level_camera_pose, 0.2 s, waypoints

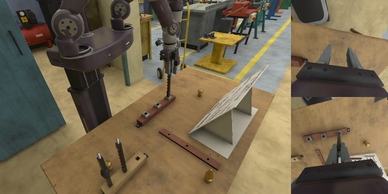R 107 410 778, 1 100 0, 68 -1 73, 14. L 165 562 1018, 0 100 -1, 68 1 73, 48. Base. Camera 629, -3 60 80, 100 5 0
R527603444501600500568499573014 L541641505500600499568501573048 B500500500

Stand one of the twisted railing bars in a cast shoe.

R527604444501600500568499573000 L541641505500600500568501573048
